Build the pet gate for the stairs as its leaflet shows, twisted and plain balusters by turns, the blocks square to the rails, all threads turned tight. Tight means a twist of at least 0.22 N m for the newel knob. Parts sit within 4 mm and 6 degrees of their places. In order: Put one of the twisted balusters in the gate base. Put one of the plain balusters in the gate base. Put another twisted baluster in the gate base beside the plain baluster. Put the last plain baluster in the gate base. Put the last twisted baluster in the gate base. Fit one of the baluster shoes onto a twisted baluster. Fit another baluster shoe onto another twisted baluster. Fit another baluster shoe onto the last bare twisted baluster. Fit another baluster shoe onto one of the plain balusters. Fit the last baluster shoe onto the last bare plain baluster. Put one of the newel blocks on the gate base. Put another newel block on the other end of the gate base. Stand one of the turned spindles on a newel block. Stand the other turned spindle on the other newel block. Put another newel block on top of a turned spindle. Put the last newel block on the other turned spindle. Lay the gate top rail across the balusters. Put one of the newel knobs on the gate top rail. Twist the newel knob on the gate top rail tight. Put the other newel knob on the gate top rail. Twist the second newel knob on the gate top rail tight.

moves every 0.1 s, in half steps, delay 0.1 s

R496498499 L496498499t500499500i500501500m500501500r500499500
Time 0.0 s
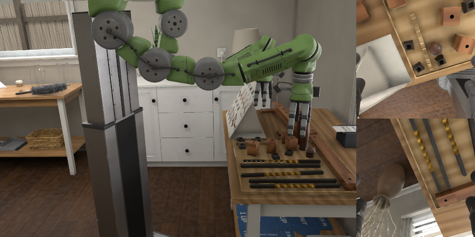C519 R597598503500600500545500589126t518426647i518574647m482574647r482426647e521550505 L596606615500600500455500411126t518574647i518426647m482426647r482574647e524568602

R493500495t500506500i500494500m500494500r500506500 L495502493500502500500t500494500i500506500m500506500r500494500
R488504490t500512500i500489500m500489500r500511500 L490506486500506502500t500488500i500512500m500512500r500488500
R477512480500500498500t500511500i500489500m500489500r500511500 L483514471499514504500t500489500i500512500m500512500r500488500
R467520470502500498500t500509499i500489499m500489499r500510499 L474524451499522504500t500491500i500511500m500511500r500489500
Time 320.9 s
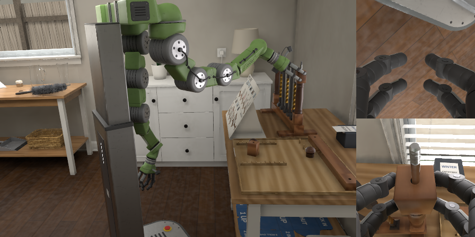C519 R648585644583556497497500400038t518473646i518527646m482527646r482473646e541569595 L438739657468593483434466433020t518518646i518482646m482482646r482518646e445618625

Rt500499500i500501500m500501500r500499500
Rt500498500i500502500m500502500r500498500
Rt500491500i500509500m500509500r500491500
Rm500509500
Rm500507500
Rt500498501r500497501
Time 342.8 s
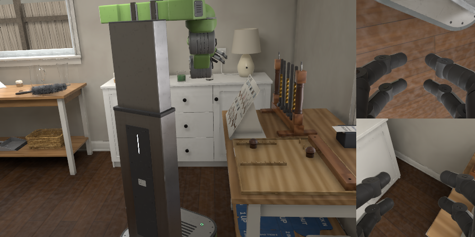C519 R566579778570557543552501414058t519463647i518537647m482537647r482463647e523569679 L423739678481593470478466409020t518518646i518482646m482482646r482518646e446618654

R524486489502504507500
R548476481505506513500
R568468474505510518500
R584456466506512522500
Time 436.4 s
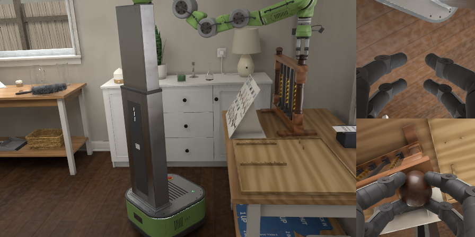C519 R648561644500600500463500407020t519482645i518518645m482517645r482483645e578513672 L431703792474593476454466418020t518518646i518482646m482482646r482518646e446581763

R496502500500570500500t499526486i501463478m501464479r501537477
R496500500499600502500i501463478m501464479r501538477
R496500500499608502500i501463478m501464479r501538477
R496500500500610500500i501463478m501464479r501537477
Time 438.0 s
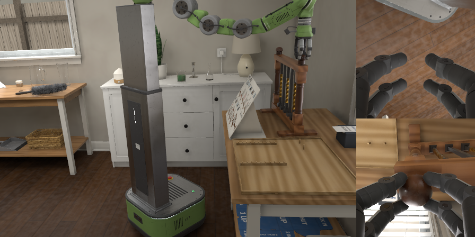C519 R649562644500600500516500599017t519483645i518517645m482516645r482484644e581526671 L431703792474593476454466418020t518518646i518482646m482482646r482518646e446581763

R495500502499610502500i501463478m501464479r501537478
R495500502499608502500i501463478m501464479r501537478
R493500501500608500500i501463478m501464479r501537478
R493500501500608500500i501463478m501464479r501537478
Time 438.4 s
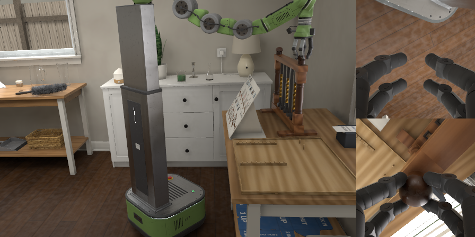C519 R649562644500600500582500557017t519483645i518517645m482516645r482484645e582527671 L431703792474593476454466418020t518518646i518482646m482482646r482518646e446581763

R495500502500608500500i501463478m501464479r501537478
R495500502500610500500i501463478m501464479r501537478
R495500502500610500500i501463478m501464479r501537478
R496500500500608500500i501463478m501464479r501537478
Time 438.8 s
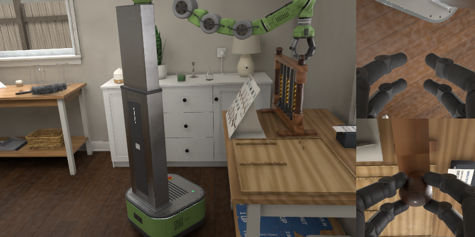C519 R648562644500600500598500481017t519483645i518517645m482516645r482484644e582527671 L431703792474593476454466418020t518518646i518482646m482482646r482518646e446581763

R495500502500608500500i501463478m501464479r501537478
R495500502500608500500i501463478m502464479r501537478
R496500500500608500500i501463478m502464479r501537478
R496500500500582500500i502463478m502464479r501537478
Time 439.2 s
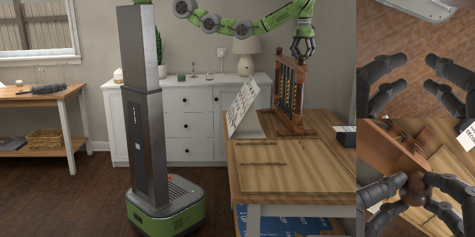C519 R648562644500600500555500416017t519483645i518517645m482516645r482484644e582527671 L431703792474593476454466418020t518518646i518482646m482482646r482518646e446581763

R496500500500538500500i502463478m502464479r502537478
Ri502463478m502464479r502537478
Ri502463478m502464479r502537478
R496498500500500500500t499524488i502464479m502466480r501536479
Rt500512495i501481492m501482492r501519492
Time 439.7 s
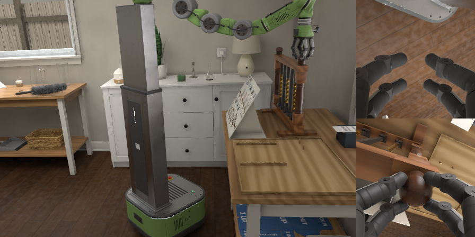C519 R648562644500600500530500405017t519483645i518517645m482516645r482484644e582527671 L431703792474593476454466418020t518518646i518482646m482482646r482518646e446581763

Rt500499500i500499500m500499500r500501500
Ri500501500m500501500r500499500
Rt499499500i500501500m500501500r500499500
Rt499499500i500501500m500502500r500499500
Rt500497500i500502500m500503500r500498500
Ri500502500
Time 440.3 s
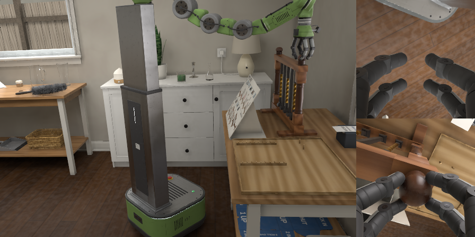C519 R648562644500600500530500405024t519480645i518520645m482519645r482480645e582527671 L431703792474593476454466418020t518518646i518482646m482482646r482518646e446581763

hold
hold
hold
R497496501500470500500
R496498503500426500500e497486501
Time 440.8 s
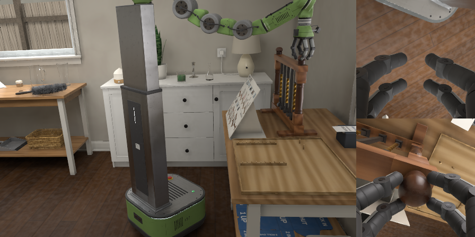C519 R648562643500600500530500405028t519478645i518522645m482521645r482479645e582527671 L431703792474593476454466418020t518518646i518482646m482482646r482518646e446581763

R495498502500396500500t500501500e491474504 Le500500500
R496498500500388500500
R496498500500388500500e493474501
R497494501500388500500 Le499500497
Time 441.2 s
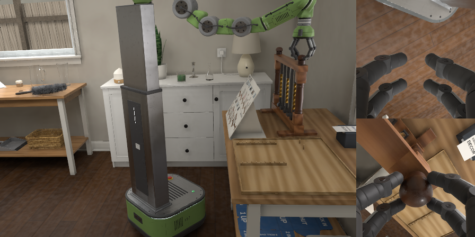C519 R648562644499600500583500444027t519479645i518522646m482521645r482479645e580523671 L431703792474593476454466418020t518518646i518482646m482482646r482518646e446581764

R496496500500388500500
R495500502502388501500
R497496501502388501500
R497498501500388500500
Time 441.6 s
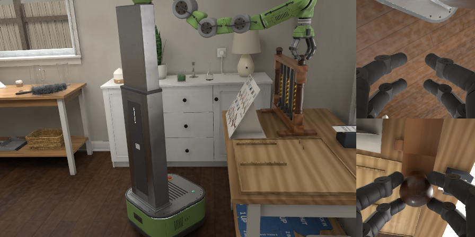C519 R648562644500600500597500523027t519479645i518522646m482522645r482479645e579519672 L431703792474593476454466418020t518518646i518482646m482482646r482518646e446581763

R497496501501388498500
R495496502500386500500t500499500i500501500m500501500r500499500
R495498502500388500500
R497498501500388500500r500499500
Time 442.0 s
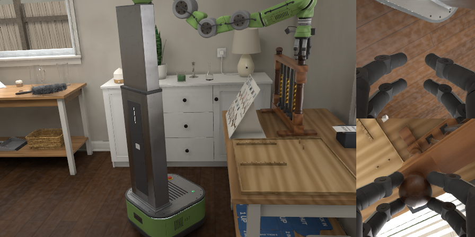C519 R648562644500600500549500587027t519479645i518522645m482522645r482479645e578515672 L431703792474593476454466418020t518518646i518482646m482482646r482518646e446581763

R497498501500388500500e501488498
R497496501500388500500e501498498
R496498500500386500500t499498501i500501501m500502501r500498501
R496496500500386500500i500502501e501498498
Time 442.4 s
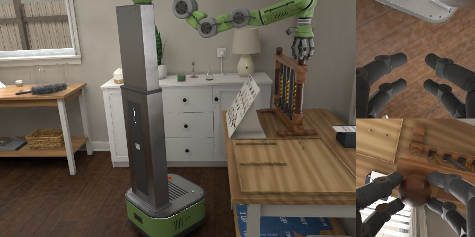C519 R648562644500600500469500595029t519478645i518523646m482522645r482478645e578513672 L431703792474593476454466418020t518518646i518482646m482482646r482518646e446581763

R496496500500388500500t500498501m500502501r500498501e503504499
R497498501500388500500t500498500m500502500r500498500e503502499
R497498501502388501500t500498500i500501500e503500499
R497498501502388501500i500501500m500501500r500499500e501502498
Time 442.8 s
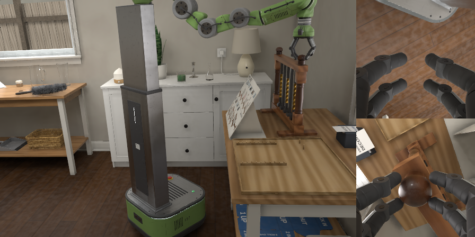C519 R648562644500600500409500541033t519476646i518524646m482524646r482476646e578512672 L431703792474593476454466418020t518518646i518482646m482482646r482518646e446581763

R496496500501388498500i500501500
R496496500501386498500e498498499
R496496500500386500500e503506499 Le500496504
R497498501500388500500
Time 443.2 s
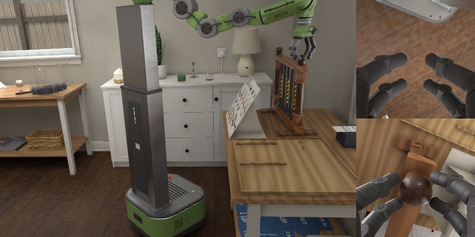C519 R648562644500600500408500461035t518474646i518525647m482525646r482475646e578512672 L431703792474593476454466418020t518518646i518482646m482482646r482518646e446581763

R497498501500388500500e500500500
R496498503500388500500
R497498501501416498500e500498500
R496496500501460498500
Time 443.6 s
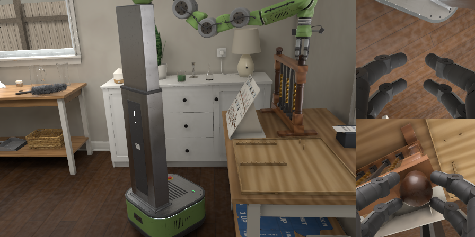C519 R649562644499600500467499406035t518474646i518525647m482525646r482475646e578512672 L431703792474593476454466418020t518518646i518482646m482482646r482518646e446581763

R496498500500490500500
hold
Rt500499500
Rt500505500i500495500m500494500r500505500
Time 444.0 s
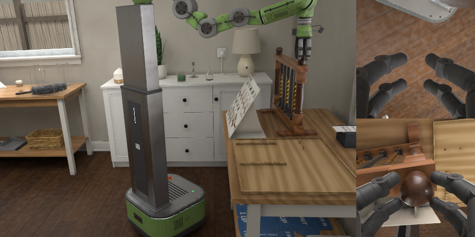C519 R649562644500600500484500401035t518474646i518525647m482525646r482475646e578512672 L431703792474593476454466418020t518518646i518482646m482482646r482518646e446581763

R497500501t500510500m500490500r500510500
Ri500495500m500495500r500504500
R496500500t500504500i500495500m500501500r500504500
R497500501500528500500t500499500i500499500m500498499r500501500
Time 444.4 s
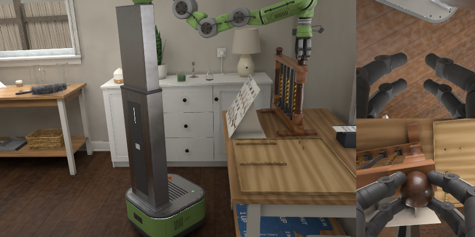C519 R649562644500600500484500401024t518482646i518521647m482521647r482480647e578512672 L431703792474593476454466418020t518518646i518482646m482482646r482518646e446581763

R497500501500574500500t500511496i500483494m500480493r500518494
R496498500500604500500t500519491i500473487m500469486r500528487
R496498500500612500500t500522489i500468483m500466483r500533483
R497496501500612500500t500524488i500465481m500464480r500535480
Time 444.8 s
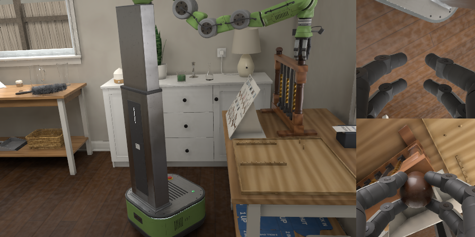C519 R649562644499600500434500425018t519484645i518518646m482518646r482483646e579515672 L431703792474593476454466418020t518518646i518482646m482482646r482518646e446581763

R496496503498612499500t499525487i500463479m500461478r500538477
R496496503498612499500t499526485i500461476m500460475r500539475
R496496503498612499500t499526486m500460476
R496496503500612500500i500462477r500539476
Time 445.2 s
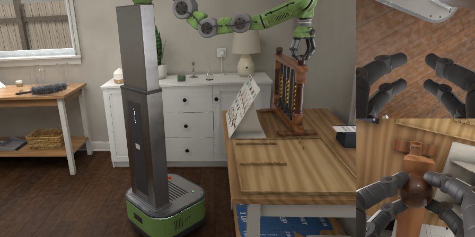C519 R649562644500600500400500497016t519485645i518517645m482518645r482484645e579519672 L431702792474593476454466418020t518518646i518482646m482482646r482518646e446581763

R496496503500612500500
R496496503498612499500
R496496503498612499500e503504499
R496496503500612500500
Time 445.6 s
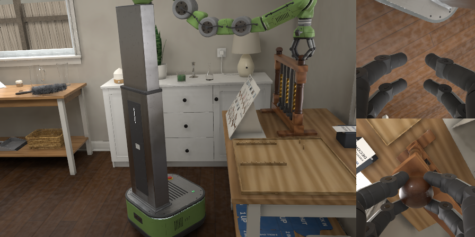C519 R649563644500600500430500571016t520485645i518517645m482517645r482484645e580523671 L431703792474593476454466418020t518518646i518482646m482482646r482518646e446581763

R496496503500612500500e504498497
R498496504500614500500e502496501
R498496504500612500500
R498496504500612500500e503500499
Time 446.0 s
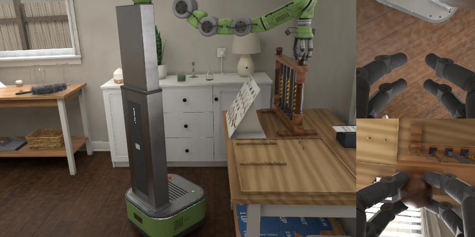C519 R649563644500600500505500600016t520485645i518517645m482517645r482484645e580523671 L431703792474593476454466418020t518518646i518482646m482482646r482518646e446581764

R498496504499612502500e503496499
R498496504499612502500e503496499
R498496504498612499500e501498498
R498496504498612499500
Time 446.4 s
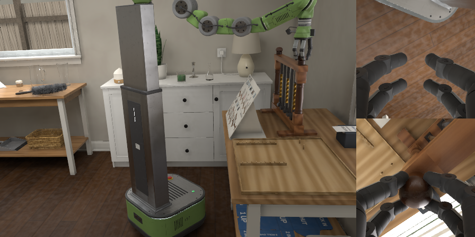C519 R648563644500600500577500564016t520485645i518517645m482517645r482484645e581523671 L431703792474593476454466418020t518518646i518482646m482482646r482518646e446580764

R499496502500614500500e501494498
R499496502500612500500t498525487i501462478m501461477r501539476 Le499504493
R499496502500612500500e501496498
R499496502500612500500e501494498
